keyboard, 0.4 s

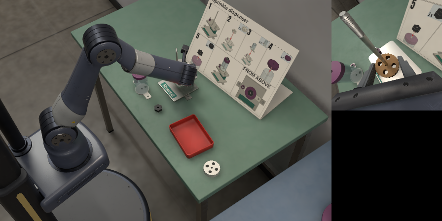R -21 1264 1109, -13 71 69, 98 0 18, 57. Camera 1361, -4 81 59, 100 5 0

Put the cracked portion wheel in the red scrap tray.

> r45 x10
